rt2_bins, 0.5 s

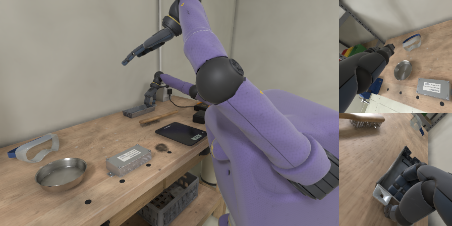R 497 -655 909, 1 0 -100, 72 70 0, 16, tips 17 25 105, 26 56 106, 7 56 106. L 477 -16 1237, 0 0 -100, -100 0 0, 26, tips 51 -88 64, 26 -129 85, 7 -129 85. Camera 483 627 1321, -8 -94 -34, -100 8 1

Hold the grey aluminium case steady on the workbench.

0 128 129 126 128 128 130 254 127 126 130 128 128 130 128 125 129 128 128 128 128 128 128 174 128 128 128 128 128 128 128 128 128
